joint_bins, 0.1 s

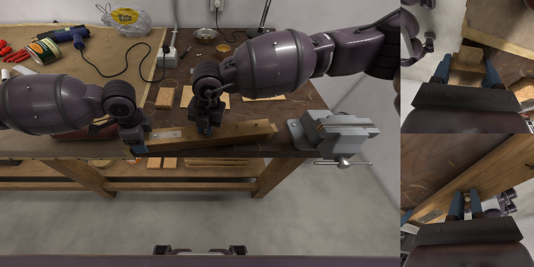R joints 97 42 -88 110 -99 75 108, 545 -16 62, 0 0 -100, -31 -95 0, 17. L joints 68 64 -66 123 70 -83 -9, 520 189 30, 0 -1 -100, 99 12 0, 60. Torso joints 176. Camera 231 0 456, 60 0 -80, 0 -100 0

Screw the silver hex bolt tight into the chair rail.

129 128 127 129 128 127 87 45 128 128 128 128 128 128 128 135 128
